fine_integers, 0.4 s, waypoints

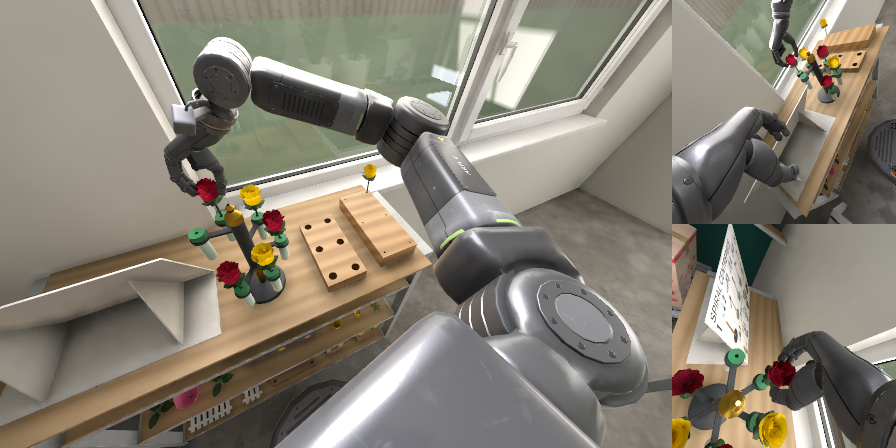R 502 -42 308, -1 1 -100, 64 77 0, 40, tips 15 18 124, 23 73 125, 6 74 125, -10 41 61, -21 40 55. L 314 299 401, 0 0 -100, -71 71 0, 46, tips 15 -16 124, 24 -77 125, 6 -78 125, -10 -40 66, -21 -39 59. Base. Head -35 46. Camera 58 -45 587, 56 -40 -73, -58 -82 0
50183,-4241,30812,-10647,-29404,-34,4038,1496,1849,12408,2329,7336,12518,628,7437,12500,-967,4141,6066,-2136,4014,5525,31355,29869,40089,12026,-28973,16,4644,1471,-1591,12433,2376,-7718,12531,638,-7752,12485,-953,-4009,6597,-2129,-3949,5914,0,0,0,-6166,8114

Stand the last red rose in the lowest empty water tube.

50231,-4224,29518,-10653,-29405,-49,2551,1405,2250,12405,2391,7181,12467,624,7244,12455,-974,4157,6046,-2082,4012,5563,31336,29879,40194,12022,-28974,30,4661,1485,-1570,12449,2378,-7701,12529,641,-7744,12486,-953,-4011,6586,-2108,-3951,5909,1,3,-3,-6162,8117
